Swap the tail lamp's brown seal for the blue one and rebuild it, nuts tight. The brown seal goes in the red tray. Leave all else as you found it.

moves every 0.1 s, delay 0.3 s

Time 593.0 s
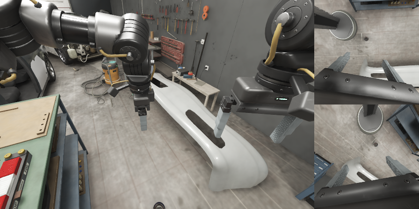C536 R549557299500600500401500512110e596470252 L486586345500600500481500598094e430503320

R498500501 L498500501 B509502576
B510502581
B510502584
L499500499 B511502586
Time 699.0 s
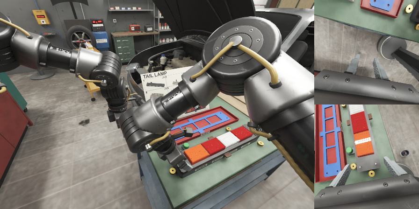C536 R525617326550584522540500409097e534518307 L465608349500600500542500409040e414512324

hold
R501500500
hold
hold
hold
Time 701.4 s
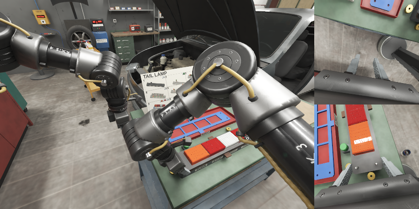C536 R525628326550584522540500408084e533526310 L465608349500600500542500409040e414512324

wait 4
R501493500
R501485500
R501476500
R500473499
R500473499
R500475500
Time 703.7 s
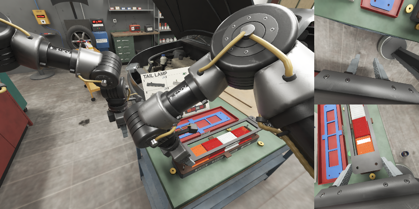C536 R529614328550584522541500409084e538513306 L465609349501600500542500409040e415512324

R565499529
R564498529501500498500
R565499529
R565499529
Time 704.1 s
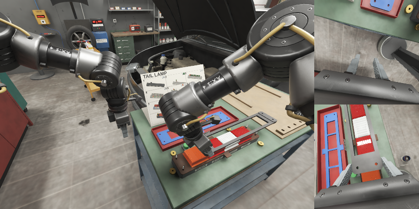C536 R551615338549584522541500409084e556511309 L465608349500600500542500409040e414512323

R566499530e554510498
R565499530e556516497
R566499530501500499500e555520495
R565499530e550522493
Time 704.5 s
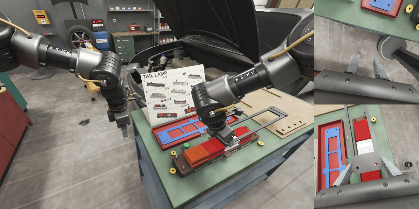C536 R575614349549584523542500409084e576512309 L465608349500600500542500409040e414512324

R565499530e545524493
R564499530e538526494
R565498531e533527494
R565499531e527530496 L499500500
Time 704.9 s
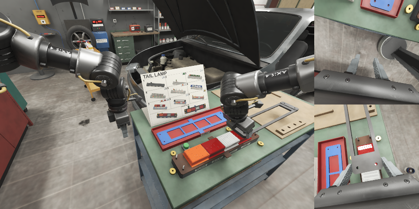C536 R600615360549584523543500410084e596519307 L465609349500600500542500409040e414512323

R564499530e521532498
R565500530501500498500e512532502
R563503530e503536506
R558510528e492541512
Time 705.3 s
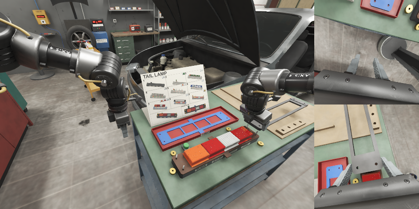C536 R624615371548584523543500410084e610529305 L465609349500600500542500409040e414512324

R541525520e487545514
R523538512e487545512
R508541506
R501534503
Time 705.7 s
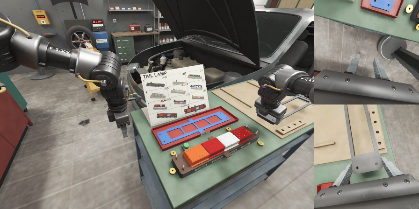C536 R648616382548584523543500410084e612542307 L464608350500600500542500409040e414512324

R498525501
R498517500
R499509500
hold
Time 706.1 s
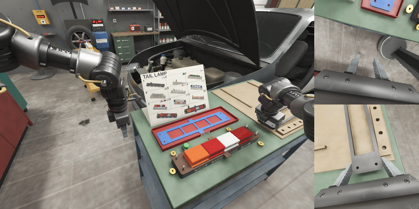C536 R654630384549584523543500410084e608557310 L464609349500600500542500409040e414512323

hold
hold
R500501501500500500512 L500500500500500500535
hold
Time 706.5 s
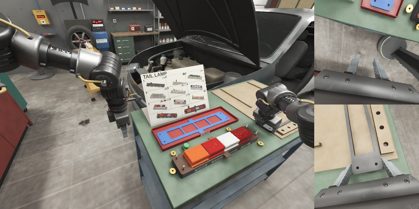C536 R654635385549584524543500410084e608560311 L465609350500600500542500409040e414512324

hold
R500501500500500500500
R500500500
hold
hold
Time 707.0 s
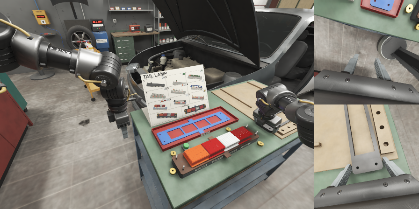C536 R654635385549584524543500410096e607560311 L465609349500600500542500409063e414512324

hold
R500498500 L501499500
R500490500 L502492500
R500479500 L506486500
R499462500 L521489498501500498500
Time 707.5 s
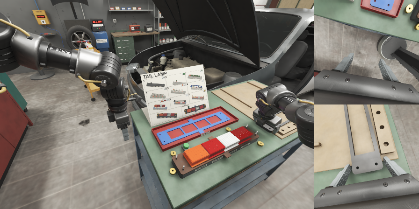C536 R654635385549584523543500410096e607560311 L464609350500600500542500409075e414512324

R496452497 L539498496502500496500
R484452492499500501500 L552504496503500494500
R469464485498500503500 L557506497503500493500
R457480479498501504500 L558505497503500493500
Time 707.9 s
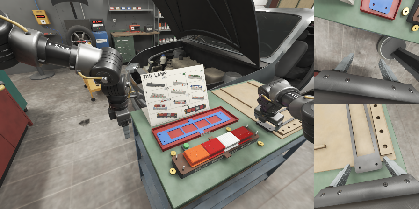C536 R654628385549584524543500410096e609556310 L467605349501600500542500409075e416510323

R449491475498501504500e512478489 L558506496503501493500e535507506
R446499474498501504500e503476493 L557505496504501493500
R446501474498501504500e495473497 L557505495504500493500
R446502473497501504500e491475499 L557505496503500493500
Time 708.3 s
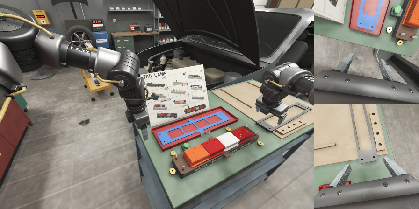C536 R644614380547585523543500410096e614543306 L487607348509600504542500409075e427513327

R445502473497501504500e487476501 L558505496503500493500
R447502474497501505500e484477502 L557506497503500493500
R451502476e483480503 L557505496504500492500
R463504481498501503500e487488503 L557505496504500492500
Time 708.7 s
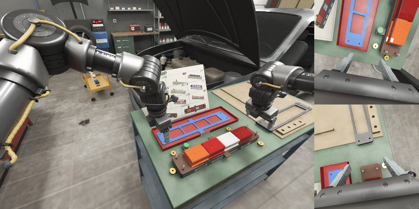C536 R625613371543588521542501409096e615533304 L509609346517598508541500409075e441516328

R476505487498501502500 L558504496504501493500
R489505495 L558505496503501493500
L558505496503500493500
L555505496503500493500
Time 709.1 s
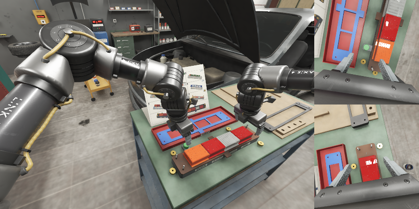C536 R607613362540590519541501409096e609526304 L531611345526596512541500409075e455520328

L549505497503500494500
R499499499 L536505497503500495500
L522505499
L509504500501500498500
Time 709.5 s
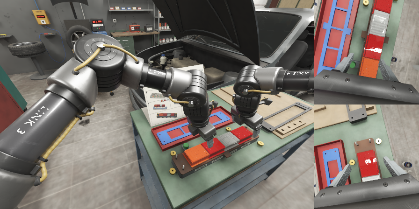C536 R604615361539590517541500409096e608526305 L552613343534593515541500409075e470526325

hold
hold
hold
hold
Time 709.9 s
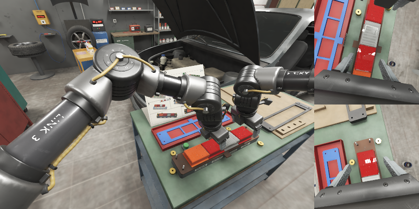C536 R604615361539591517541500409096e608526305 L562615343538591517541500409075e478530323

hold
R499508500500500500478 L500507500
R498516500 L500515500
R498523500 L500523500
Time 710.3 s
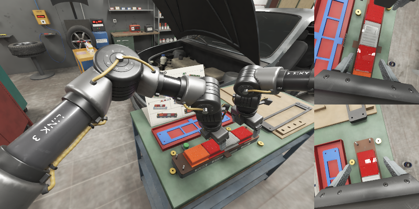C536 R604615361539591517541500409096e608526305 L562615343539591517541500409075e477530324

R499524501 L500524501
R500521501 L500521500
R500516500 L500515500
L500509499
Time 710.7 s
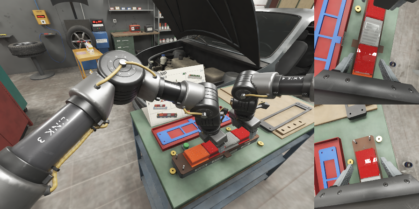C536 R603621361539591517541500409075e608529306 L563621343539591517541500409075e478534324

R499503499
hold
hold
hold
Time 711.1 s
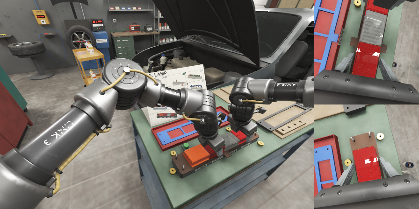C536 R603626361539591517541500409074e608533308 L563626343539591517541500409075e479538325

hold
hold
R499499500 L499499500
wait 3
R500500500500500500460 L500500500500500500460
R500500500500500500460 L500500500500500500460
R500500500500500500460 L500500500500500500460
R499500500500500500460 L500500499500500500460
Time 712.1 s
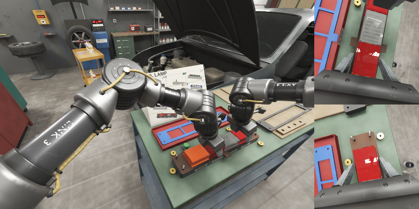C536 R603626361539591517541500409074e608533308 L562626343539591517541500409075e479538325

R499500500500500500460 L500500500500500500490
R499500500500500500490 L500500500500500500490
R500500500500500501490 L500500500500500500490
R500500500500500501490
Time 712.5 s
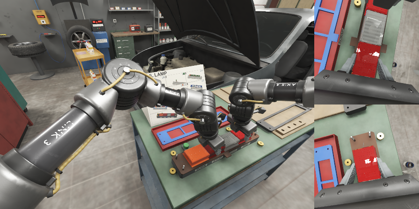C536 R603626361539590517541500409059e608534308 L563626343539591517541500409058e479538325

R500498500 L500498500
R500491500 L500490500
R500481500 L499479499
R501470501 L495467495
R506465503e498475493 L489463489e487469497
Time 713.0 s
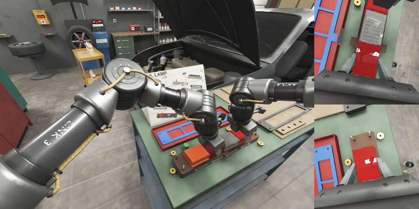C536 R603626361538591517541500409059e608533308 L563626343539591517541500409058e479538325

R520471513e498480494 L475472475
R536483525 L461487460
R548494534 L453498452
R552500538501499499500 L451501450
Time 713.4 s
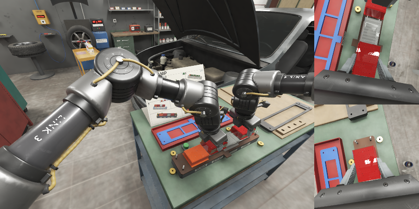C536 R604617362538591517541500409059e608528305 L561616341539591517541500409058e476531324

R552504538 L451501450499499501500
R549510534501499499500e490535515 L450500448e481483499
R535524524e491542515 L450501448e488482496
R521539514e495546512 L451505450e496486494
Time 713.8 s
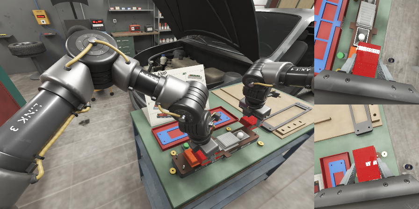C536 R619612373538591517541500409059e608528306 L545613325539590518541500409058e464523327

R509548506 L461520459e507503499
R503545502 L472536471e517524504
R501534500 L485549484e520541510
R500522500 L494549494500500500500
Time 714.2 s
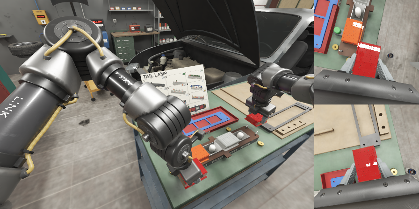C536 R634620382538591517541500409059e604542311 L527613306539590518542500409058e459517326

R500510500 L499538499
L499525499
R499500499 L499512499
hold
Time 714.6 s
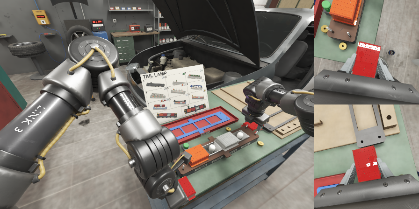C536 R635634383538591518541500409059e603552312 L519628299538591517542500409058e464529329

R500500500
hold
hold
L503498504
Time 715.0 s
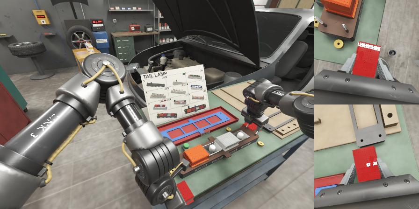C536 R635635383538591518541500409059e604553313 L519635299539591518542500409058e466536330

L507497508
L509498510
L508502509
L505503505
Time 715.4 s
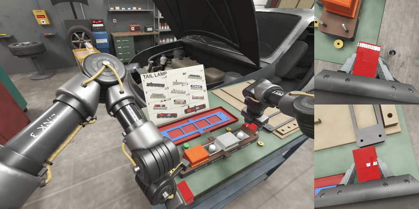C536 R635635383539591518541500409059e603553313 L520635299538591518542500409058e466536330

hold
hold
hold
R500500500500500500516 L500500500500500500516
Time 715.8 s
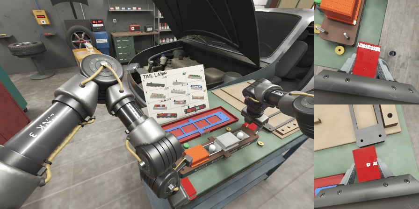C536 R634635383539591518541500409059e603553313 L523635302539591517542500409058e464537331

hold
hold
hold
L500500500
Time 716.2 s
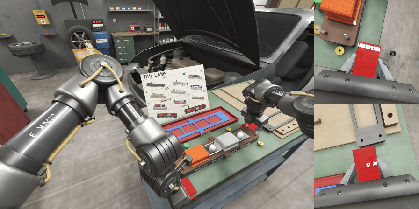C536 R634635383539591518541500409060e603553313 L523635302538591517542500409067e464537331

hold
R500494499 L500495500
R500485500 L500487500
R500469500 L500473500
R498454499 L500460499
R489449493499500502500 L503453505499500502500e489453487
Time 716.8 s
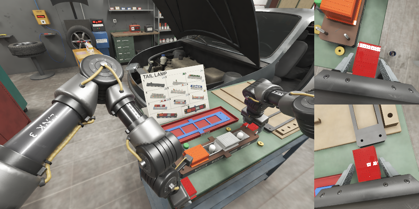C536 R634635383538591518541500409075e603553313 L523635302538591517542500409074e464537331

R473457483497500506500 L509456516498500506500
R459474474495500509500 L517468529495500511500
R451488470494500511500e514477487 L524483538493500514500
R448499469494500512500e511478488 L527495542492501515500
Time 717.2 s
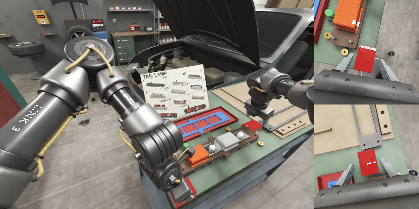C536 R633620382538591518541500409075e605543311 L523622303538591517542500409074e461525328

R446502467494501513500e509480489 L528501544493501516500
R445502466494501513500e506482491 L526502543493501516500
R444501465493501513500e506488492 L525501541494500515500
R445501465493500513500e506493494 L520501533495500512500
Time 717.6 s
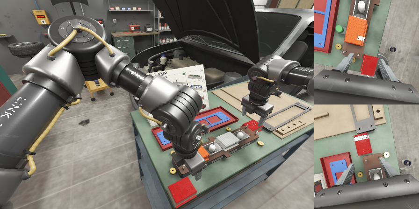C536 R617613373526596513542500409075e610533306 L531613315523597510541500409074e463518325

R447501467494500513500e506494494 L514503522497500508500
R456503473495500511500e503494496 L507504512
R468504481496501508500e501497498
R481505489
